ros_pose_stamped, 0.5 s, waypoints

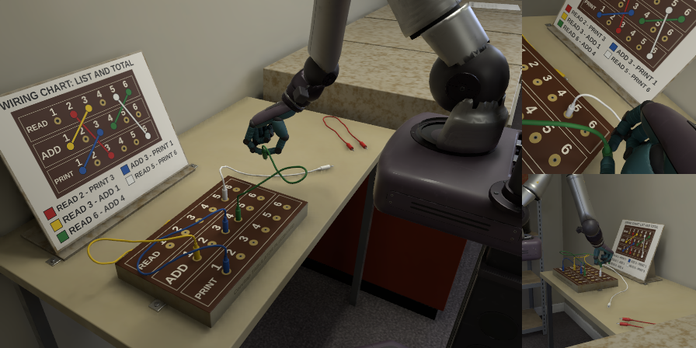R 451 -17 126, -5 16 -99, 95 32 0, 1, tips 18 36 106, 18 58 108, 7 45 63, -10 43 56, -22 42 51. Base. Camera 4 734 612, 44 -73 -52, -85 -52 0
pose: {position: {x: 0.4509, y: -0.0171, z: 0.1258}, orientation: {x: -0.582, y: -0.809, z: -0.050, w: 0.067}}
gripper: {position: 0.0006}
thumb: {thumb_x: 0.0179, thumb_y: 0.0357, thumb_z: 0.1062}
index: {index_x: 0.0183, index_y: 0.0577, index_z: 0.1078}
middle: {middle_x: 0.0067, middle_y: 0.0449, middle_z: 0.0630}
ring: {ring_x: -0.0102, ring_y: 0.0431, ring_z: 0.0559}
little: {little_x: -0.0217, little_y: 0.0416, little_z: 0.0507}
base: {forward: 0.0000, left: 0.0000, turn_left: 0.000}

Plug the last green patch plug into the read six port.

pose: {position: {x: 0.5066, y: 0.0151, z: 0.0960}, orientation: {x: -0.489, y: -0.828, z: -0.139, w: 0.237}}
gripper: {position: 0.0000}
thumb: {thumb_x: 0.0184, thumb_y: 0.0462, thumb_z: 0.1002}
index: {index_x: 0.0208, index_y: 0.0472, index_z: 0.1018}
middle: {middle_x: 0.0067, middle_y: 0.0449, middle_z: 0.0620}
ring: {ring_x: -0.0103, ring_y: 0.0434, ring_z: 0.0558}
little: {little_x: -0.0211, little_y: 0.0410, little_z: 0.0509}
base: {forward: 0.0000, left: -0.0001, turn_left: 0.000}
